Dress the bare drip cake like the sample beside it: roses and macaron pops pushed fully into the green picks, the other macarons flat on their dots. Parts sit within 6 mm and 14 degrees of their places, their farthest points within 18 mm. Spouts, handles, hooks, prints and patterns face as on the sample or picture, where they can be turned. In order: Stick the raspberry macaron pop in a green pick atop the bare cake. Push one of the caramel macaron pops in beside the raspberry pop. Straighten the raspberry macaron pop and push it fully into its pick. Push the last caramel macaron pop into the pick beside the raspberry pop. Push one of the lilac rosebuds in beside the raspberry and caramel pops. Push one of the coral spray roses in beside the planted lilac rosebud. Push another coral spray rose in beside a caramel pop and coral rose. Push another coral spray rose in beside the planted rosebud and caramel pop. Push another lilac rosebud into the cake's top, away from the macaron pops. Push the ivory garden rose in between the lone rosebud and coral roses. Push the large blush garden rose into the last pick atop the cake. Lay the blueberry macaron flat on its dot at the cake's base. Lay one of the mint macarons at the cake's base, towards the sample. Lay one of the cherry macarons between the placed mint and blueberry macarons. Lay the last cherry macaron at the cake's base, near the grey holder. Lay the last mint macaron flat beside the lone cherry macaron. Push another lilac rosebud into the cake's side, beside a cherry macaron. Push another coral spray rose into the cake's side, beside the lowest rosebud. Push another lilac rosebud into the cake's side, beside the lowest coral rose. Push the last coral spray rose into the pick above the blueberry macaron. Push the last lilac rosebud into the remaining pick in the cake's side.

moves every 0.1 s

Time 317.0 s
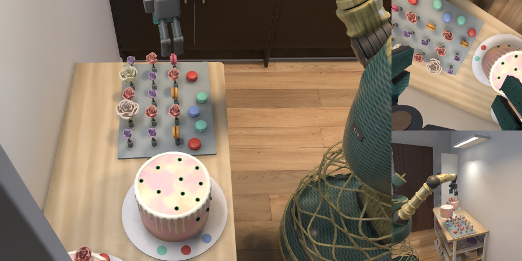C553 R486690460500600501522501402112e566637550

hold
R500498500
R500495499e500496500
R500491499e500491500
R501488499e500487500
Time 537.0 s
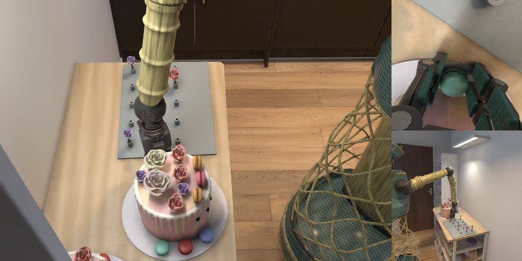C553 R475787429505598483595500532039e502616460

R500501500501500500505
hold
hold
R501496501
R500491501
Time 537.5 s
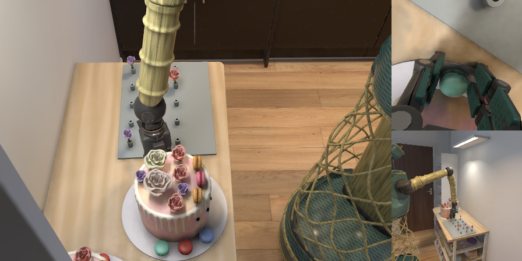C553 R475787429505599484595500532044e502616459

R500485502
R500481502
R499478503e507481501
R496474505e509478500
R490473511501500499500e509479502
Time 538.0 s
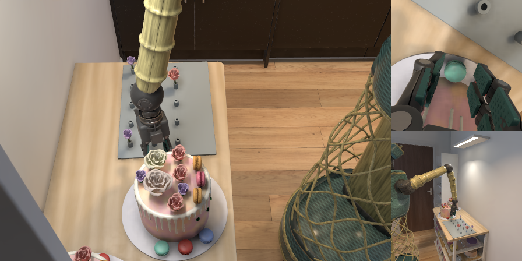C553 R474775431505599484595500532044e506606460

R480474518501500498500e507483506
R472476525502500498500
R468480529502500498500
R466483530502500499500
R467486531502500499500
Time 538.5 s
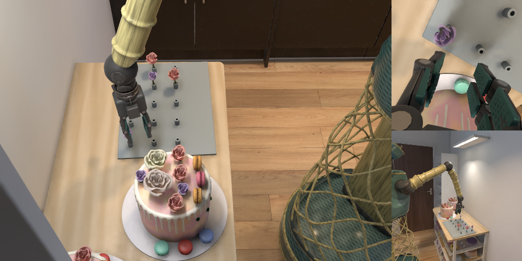C553 R458763446508599487595496532044e508600466

R469489529502500499500e496504509
R473493524502500499500e496506506
R481498517e496507504
R492505506e496508501
R499507500500501500500e497507499
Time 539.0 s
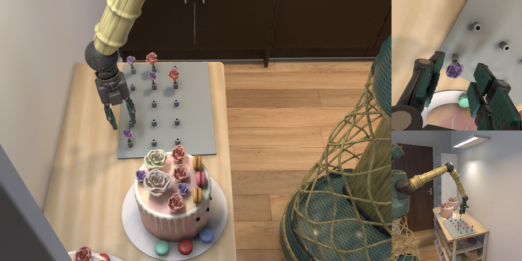C553 R447762455510599489595494532044e505604469

R501504499
hold
hold
R502506499500499501500
R502514498500499502500
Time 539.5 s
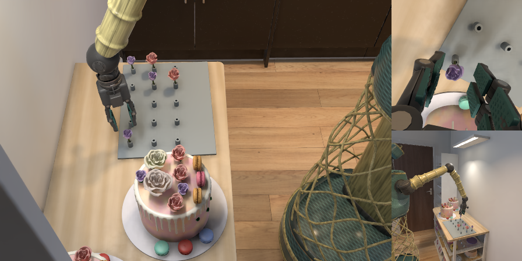C553 R448765455509599489595495532044e505605469

R503524497499500502500
R503528496499501502500
R503523498
R502513498500500501500
R502505499
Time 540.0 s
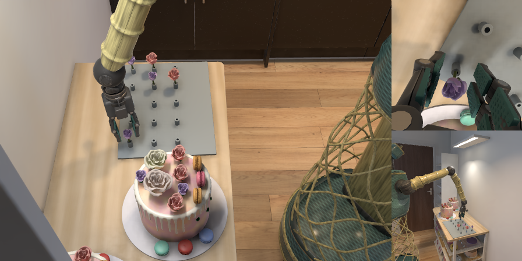C553 R449776453507599488595497532044e501613470

R502501499
hold
R500499500500500500490
R500499500
hold
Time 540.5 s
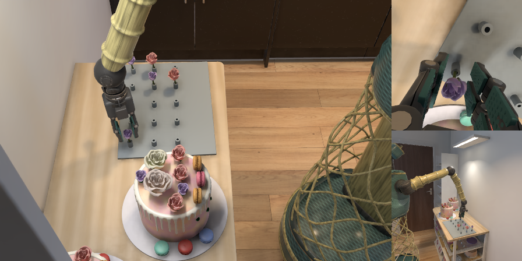C553 R449776453507599488595497532034e501614470

hold
hold
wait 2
R501500500500500500497
hold
R500500499
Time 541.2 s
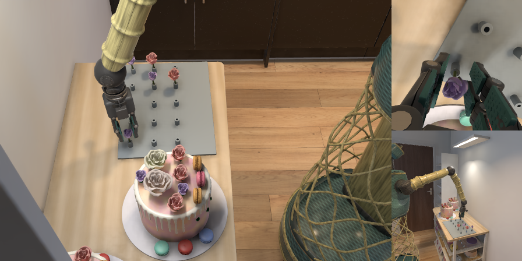C553 R449776453507599488595497532032e501614470

R500500499
hold
hold
R501495500
R500489500
R500483499
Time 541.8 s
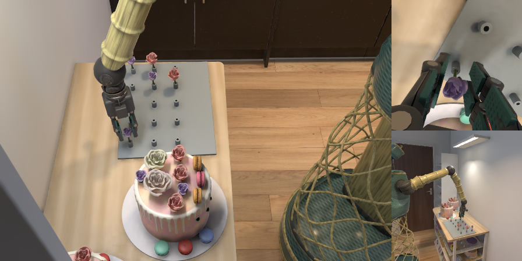C553 R449774453507599488595497532032e502612470

R501481499e506485497
R500479499e507484497
R501480499e507484500
R508484498497499503500e507482510
R518489495494498506500e506481524
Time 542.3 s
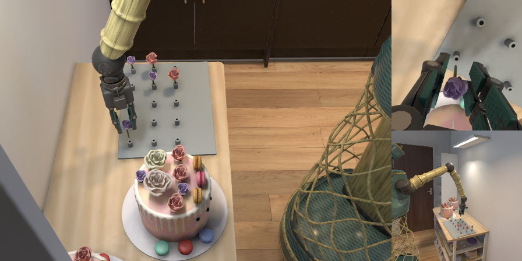C553 R450764453505599486595500532031e506603471

R530496492492497509500e504485544
R537501489490497511500e502492562
R540503488488497512500e501502574
R540503488488497512500
R540503488488496512500
